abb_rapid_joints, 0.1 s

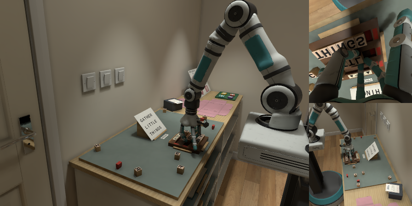R joints 14 27 131 -1 22 -30, 434 -95 52, 0 -1 -100, 96 29 0, 22, tips 0 -20 147, 109 -36 132, 10 13 146, -11 17 148, -105 -34 135. Torso joints 702. Base. Camera 122 889 566, 45 -84 -30, -88 -48 3
MoveAbsJ [14.2,27.4,130.7,-0.8,21.6,-30.5], vmax, fine, tool0;
g_MoveTo 21.7;
Set_thumb [0.0,-19.7,147.1];
Set_index [109.3,-35.7,132.5];
Set_middle [9.8,13.3,145.6];
Set_ring [-11.4,16.9,147.9];
Set_little [-105.2,-34.0,135.3];
Set_torso [702.0];
Set_base [0.0,0.0,0.0];

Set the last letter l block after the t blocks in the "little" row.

MoveAbsJ [14.2,27.4,130.7,-0.8,21.6,-30.4], vmax, fine, tool0;
g_MoveTo 20.2;
Set_thumb [0.0,-18.7,147.1];
Set_index [109.4,-35.7,132.6];
Set_middle [9.8,13.3,145.5];
Set_ring [-10.4,17.0,147.9];
Set_little [-105.7,-34.1,134.8];
